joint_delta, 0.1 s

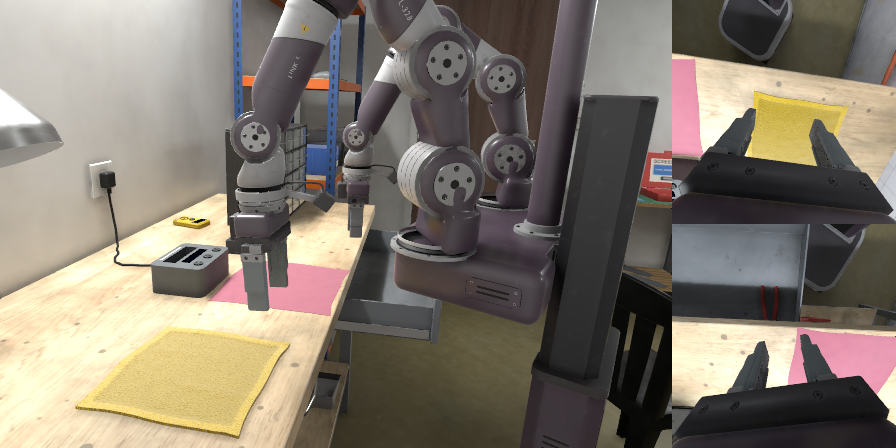R joints -20 13 30 109 -1 28 -17, 371 -82 251, 0 -1 -100, -62 79 -1, 45. L joints 45 9 15 131 -4 29 -19, 237 370 283, -8 -3 -100, -38 92 0, 76. Torso joints 775. Base. Camera -190 839 562, 54 -80 -27, -82 -56 4

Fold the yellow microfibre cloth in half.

R499498500502499499502500 L501499500501501500498500 B478555562
